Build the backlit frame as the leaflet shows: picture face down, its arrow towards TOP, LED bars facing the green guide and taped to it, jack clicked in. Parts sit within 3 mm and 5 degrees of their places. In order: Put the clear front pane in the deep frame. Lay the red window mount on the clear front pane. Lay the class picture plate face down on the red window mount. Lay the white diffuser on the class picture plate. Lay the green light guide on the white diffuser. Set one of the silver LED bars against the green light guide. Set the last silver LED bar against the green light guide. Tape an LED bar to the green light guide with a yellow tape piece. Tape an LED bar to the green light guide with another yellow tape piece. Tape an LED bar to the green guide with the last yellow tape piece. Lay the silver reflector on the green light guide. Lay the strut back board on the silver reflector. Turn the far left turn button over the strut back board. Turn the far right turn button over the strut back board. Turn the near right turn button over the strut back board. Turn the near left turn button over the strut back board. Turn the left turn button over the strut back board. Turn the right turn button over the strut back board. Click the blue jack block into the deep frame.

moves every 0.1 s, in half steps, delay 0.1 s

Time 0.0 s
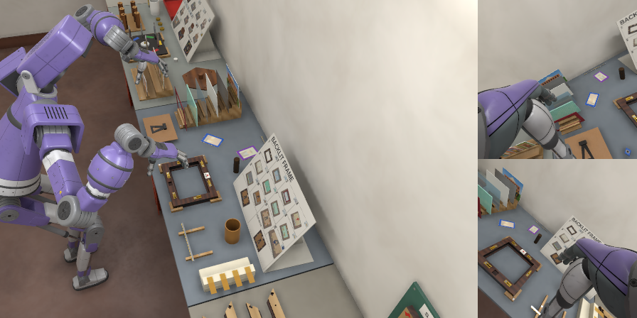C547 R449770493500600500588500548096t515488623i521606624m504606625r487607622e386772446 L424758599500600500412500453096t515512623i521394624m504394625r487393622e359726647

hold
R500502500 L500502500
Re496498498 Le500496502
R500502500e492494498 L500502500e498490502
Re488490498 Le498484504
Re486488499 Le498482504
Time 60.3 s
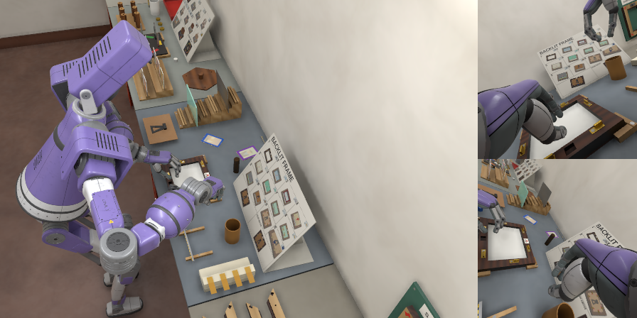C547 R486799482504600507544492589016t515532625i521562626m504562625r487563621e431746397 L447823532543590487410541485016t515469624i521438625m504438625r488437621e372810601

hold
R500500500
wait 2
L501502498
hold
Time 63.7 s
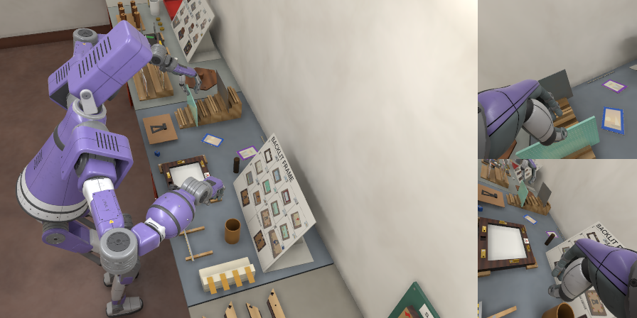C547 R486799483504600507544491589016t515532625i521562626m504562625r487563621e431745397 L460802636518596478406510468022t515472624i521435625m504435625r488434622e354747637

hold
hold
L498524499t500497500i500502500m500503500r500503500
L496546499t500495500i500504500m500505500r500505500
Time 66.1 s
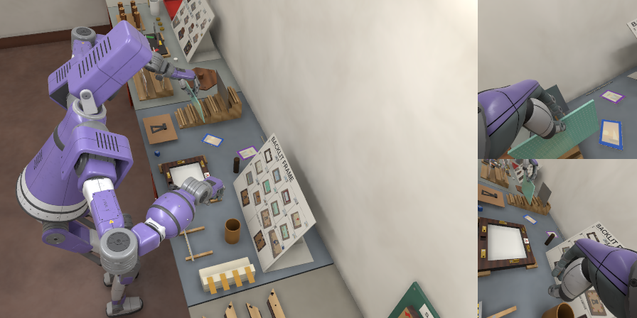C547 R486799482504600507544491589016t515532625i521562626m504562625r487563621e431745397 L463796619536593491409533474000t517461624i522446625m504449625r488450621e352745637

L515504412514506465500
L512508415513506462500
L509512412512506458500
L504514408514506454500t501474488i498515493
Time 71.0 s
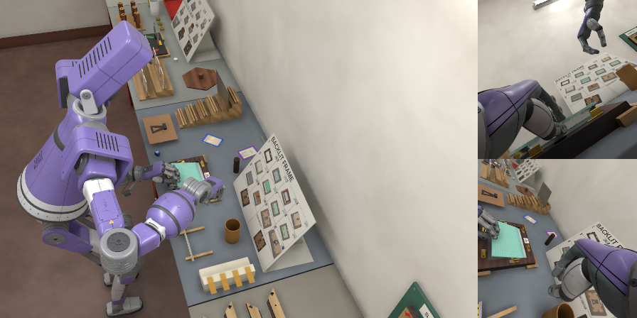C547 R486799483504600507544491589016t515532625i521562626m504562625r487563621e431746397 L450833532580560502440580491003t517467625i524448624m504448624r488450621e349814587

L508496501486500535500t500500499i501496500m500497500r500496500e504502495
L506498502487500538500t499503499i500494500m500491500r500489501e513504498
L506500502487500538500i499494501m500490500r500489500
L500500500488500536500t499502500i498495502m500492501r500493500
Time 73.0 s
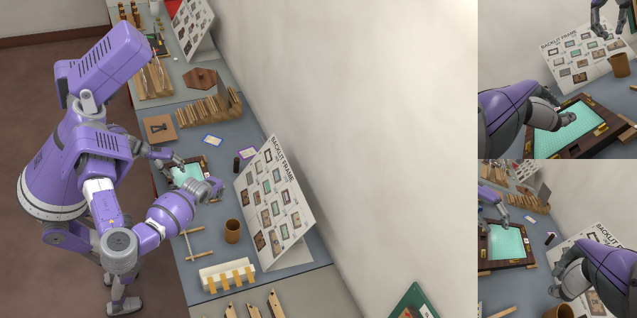C547 R486799483504600507544491589016t515532625i521562626m504562625r487563621e431745397 L447823533537592488408535480036t560442611i524387620m503393629r485408625e358816585

Lt490464471i502481484m501468478r498460475
Lt494485486i500498498m501490492r500488491
Lt498500500i497509508m500506504r500501500
Lt499515510i491539525m499544520r501523515
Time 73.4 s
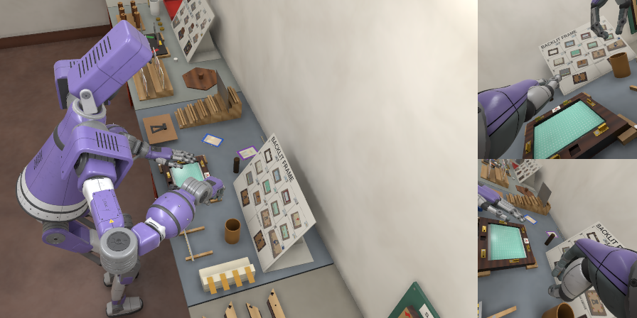C547 R486799483504600507544491589016t515532625i521562626m504562625r487563621e431745397 L447823533538592488408535480028t560398575i526360601m504352607r483359602e358816585

Lt488529514i491571526m500587502r504572512
Lt476541508i495578514m502590465r506594478
Lt469542496i499552501m503557449r506571451
Lt477529493i501521497r503528454
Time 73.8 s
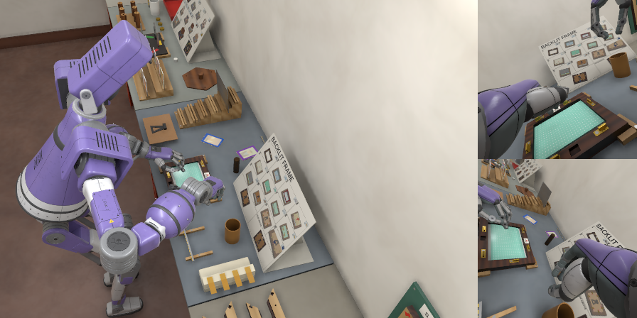C547 R486799483504600507544491589016t515532625i521562626m504562625r487563621e431745397 L447823533537592488408535480000t541432588i516437628m505450598r488448602e358816585

Lt485516496i500506499
Lt494506498i500503499r500500493
L507500504t497503498i500505498
L536502525503496499500
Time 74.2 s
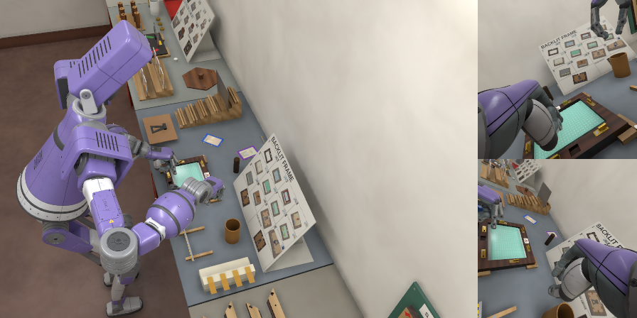C547 R486799483504600507544491589016t515532625i521562626m504562625r487563621e431745397 L447823533537592488408535480000t522455582i517450625m506457575r490460567e358816586

L568504548503492497500i500499500
L583504560504490495500i500498501e554498522
L588504564506490496500i500498501e557496524
L586502563506490496500e555494519
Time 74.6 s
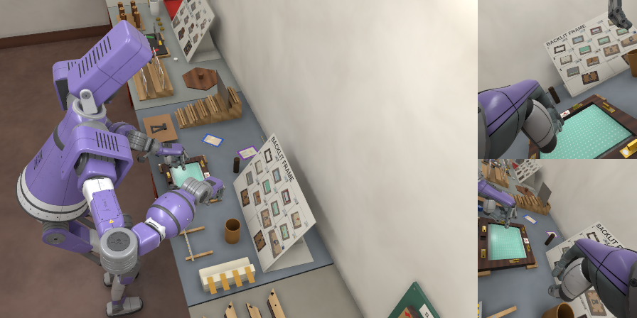C547 R486799482504600507544492589016t515532625i521562626m504562625r487563621e431745397 L462824544540591493410538476000t521456581i518453624m506457575r490460566e369816590

L584502562506488496500e552492514
L583504562506488496500e552492509
L584504562506488494500e551492505
L583506562509486492500e551494498
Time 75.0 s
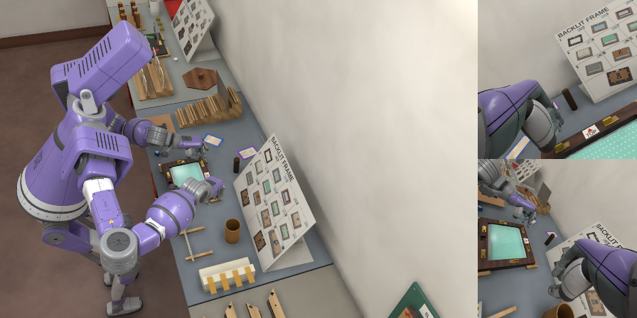C547 R486799482504600507544492589016t515532625i521562626m504562625r487563621e431745397 L481825558543590500414541470000t521456581i518452625m506457575r490460566e381814592

L581506561511482493500e551494492
L583510562511482493500e553492486
L583512560511482491500e552490484
L585514561511484493500e557488488
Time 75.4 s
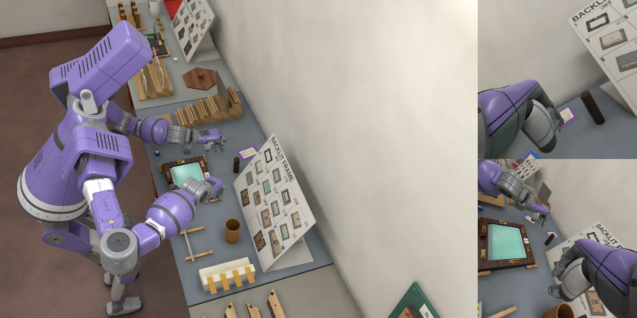C547 R486799483504600507544491589016t515532625i521562626m504562625r487563621e431745397 L499826572547588513420548463000t521456581i518452625m506457575r490460566e392812590

L586514559508490494500e560482491
L584514556506494496500e559476493
L586514559505494497500e565470490
L588516559505494497500e572464488
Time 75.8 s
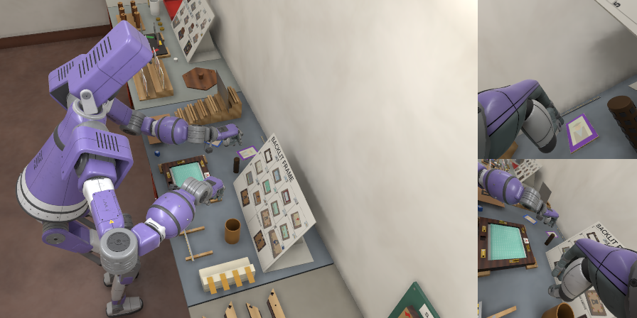C547 R486799483504600507544491589016t515532625i521562626m504562625r487563621e431745397 L518829585548585521425552460000t521456581i518452625m506457575r490460566e406807588

L588516557505496497500
L583518554505496497500
L576518549505496497500
L551514530505498497500
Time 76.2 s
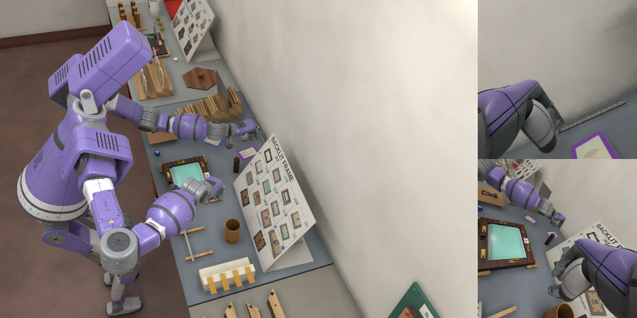C547 R486799483504600507544492589016t515532625i521562626m504562625r487563621e431745397 L537833598548584526427555459000t521456581i518452625m506457575r490460566e423796583

L518506508
L502502501
hold
L500502500
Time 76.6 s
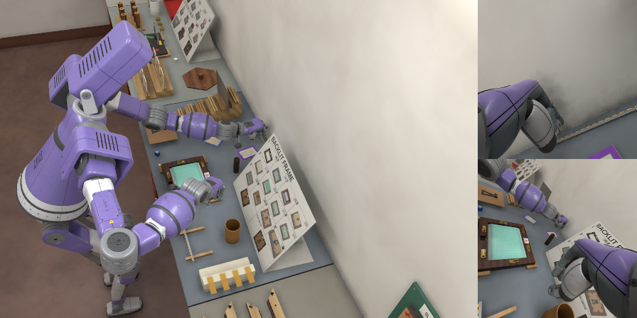C547 R486799483504600507544491589016t515532625i521562626m504562625r487563621e431745397 L541834601549583527428556459000t521456581i518452625m506457575r490460566e426794581

L500514500
L498530499
L498530499
L499520497
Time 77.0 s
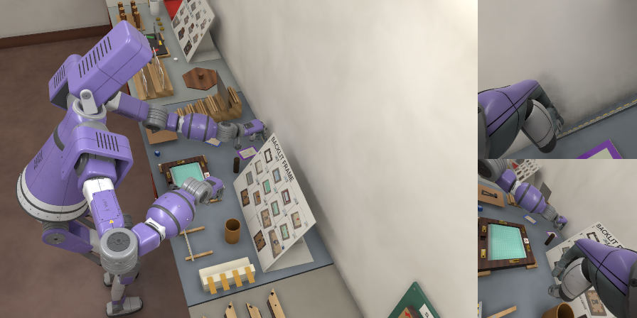C547 R486799483504600507544491589016t515532625i521562626m504562625r487563621e431745397 L541838601549583527428556459000t521456581i518452625m506457575r490460566e427793579

L500512500500498500500
L500510500
L500508500
hold
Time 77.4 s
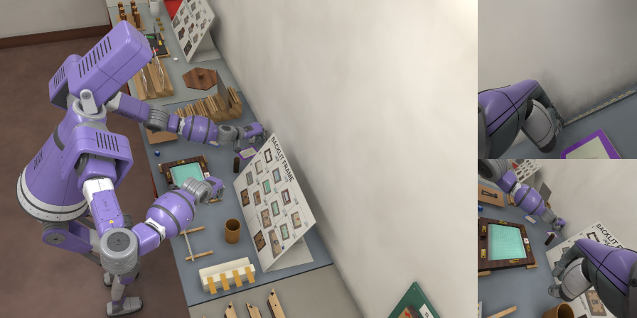C547 R486799483504600507544491589016t515532625i521562626m504562625r487563621e431745397 L541841601549583528428556459000t521456581i518452625m506457575r490460566e428792578

hold
L497504503
L494504506
L489504515
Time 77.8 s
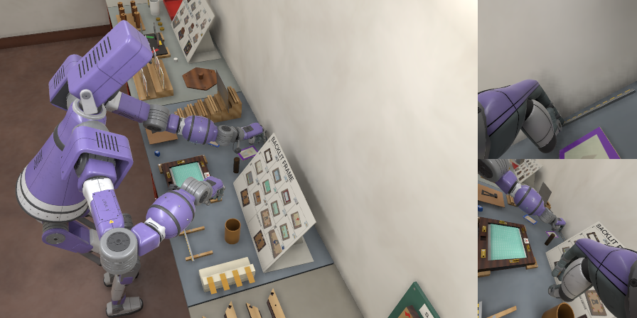C547 R486799482504600508544491589016t515532625i521562626m504562625r487563621e431745397 L541841601549583528428556459000t521456581i517451625m506457575r490460566e428793578

L485504525i499501500
L479504531
L474504533i500502499
L469504534
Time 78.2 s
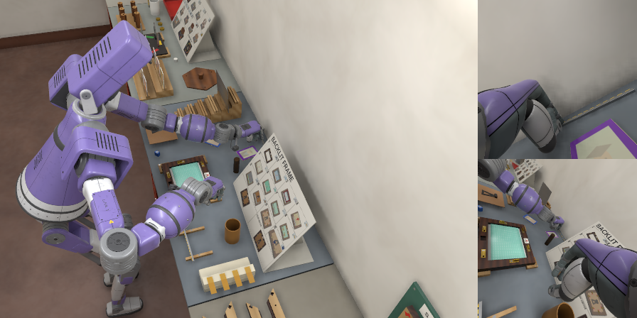C547 R486799482504600508544491589016t515532625i521562626m504562625r487563621e431745397 L537841606549583528428556459000t521456581i517452625m506457575r490460566e423796583

L470504532i499500500
L470504532
L468506531e467510535
L468504531
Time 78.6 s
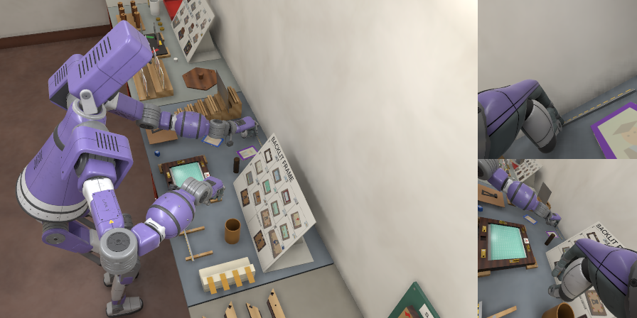C547 R486799482504600508544491589016t515532625i521562626m504562625r487563621e431745397 L531841612549583528428556459000t521456580i517452625m506457575r490460566e416799590

L468504531499500502500
L469504530
L467504529
L467504529i500502499
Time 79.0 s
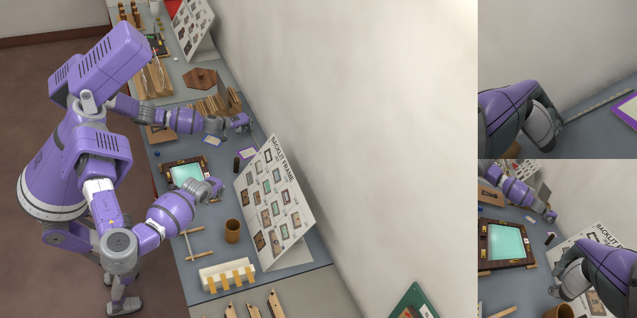C547 R486799482504600508544491589016t515532625i521562626m504562625r487563621e431745397 L525841618549583527428556459000t521456580i517451625m506457575r490460566e409801596

L470504526
L482500517
L491498508i499500500
L497488503
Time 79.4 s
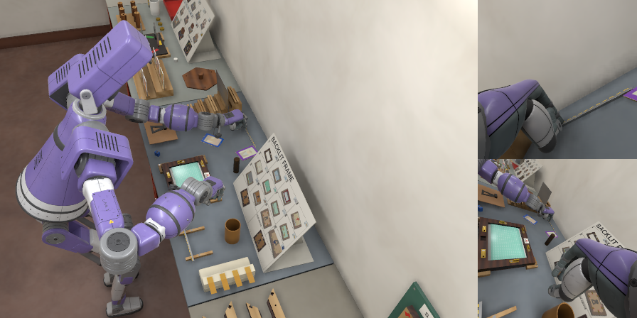C547 R486799483504600508544491589016t515532625i521562626m504562625r487563621e431745397 L520841622549583527428556459000t521456580i517452624m506457575r490460566e404802599

L499476502
L502464501i500501500
L501460498
L500474500
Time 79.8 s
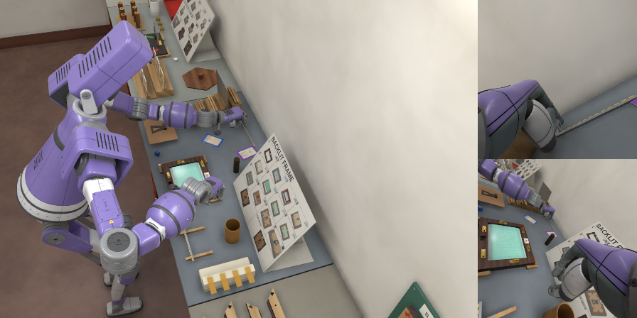C547 R486799483504600508544491589016t515532625i521562626m504562625r487563621e431745397 L520835622549583528428556459000t521456580i517451625m506457575r490460566e403800602

hold
hold
L501500498i500499500
Lt500500508i499491503
Lt498508529i498472505
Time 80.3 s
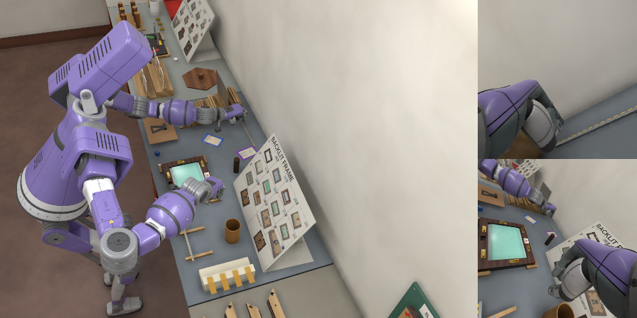C547 R486799483504600507544491589016t515532625i521562626m504562625r487563621e431745397 L520833622548583528428556459000t521456581i517453624m506457575r490460566e403800603

Lt495532542i497453502
Lt495551533i499451497
Lt496546515
Lt498528501
